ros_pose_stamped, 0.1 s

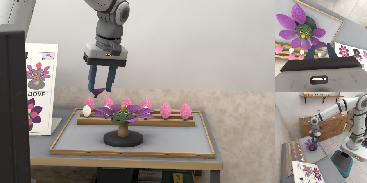R 468 -341 173, 21 11 -97, -6 99 10, 41. Camera -757 -1 464, 91 -34 -23, -34 -94 1
pose: {position: {x: 0.4676, y: -0.3410, z: 0.1725}, orientation: {x: -0.022, y: 0.992, z: 0.055, w: 0.109}}
gripper: {position: 0.0414}

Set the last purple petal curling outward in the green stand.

pose: {position: {x: 0.4283, y: -0.3359, z: 0.1620}, orientation: {x: 0.165, y: 0.971, z: 0.029, w: 0.172}}
gripper: {position: 0.0389}
